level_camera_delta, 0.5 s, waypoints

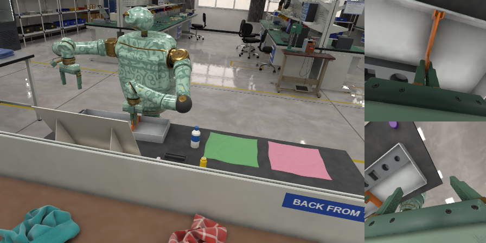R -585 512 1388, 0 100 0, -89 0 45, 110. L -227 684 1305, 0 100 0, 99 0 -15, 4. Base. Camera 1531, 3 45 89, 100 -7 0

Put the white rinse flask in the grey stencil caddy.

R500500500 L500498500500500500521 B500500500
